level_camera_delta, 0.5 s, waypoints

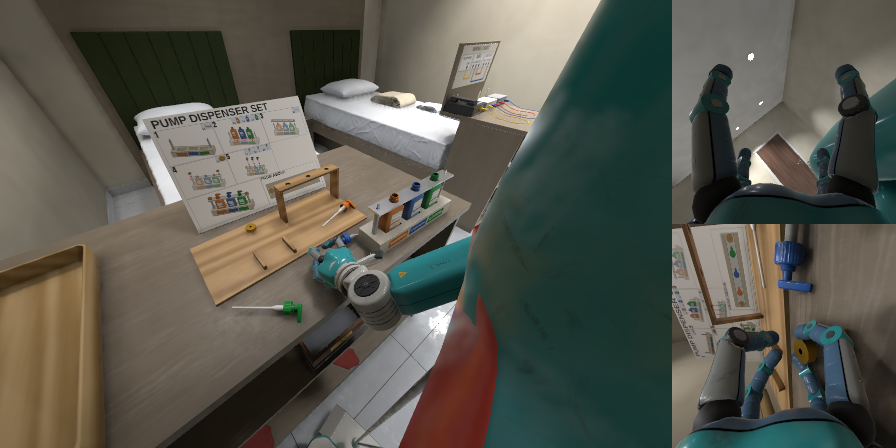R -34 403 353, -45 40 80, -47 66 -59, 26, tips 0 -16 120, 24 0 123, 0 22 122, -13 0 119. L -185 -280 -72, 81 -57 -12, -3 17 -98, 126, tips 0 73 123, 73 0 123, 0 -73 123, -73 0 123. Base. Head -52 41. Camera 1212, 0 66 75, 100 0 0

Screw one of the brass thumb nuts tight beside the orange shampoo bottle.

R500500500500500500525t500487503i509500501m500513501r484500504 L500500500 B500500500 E501500
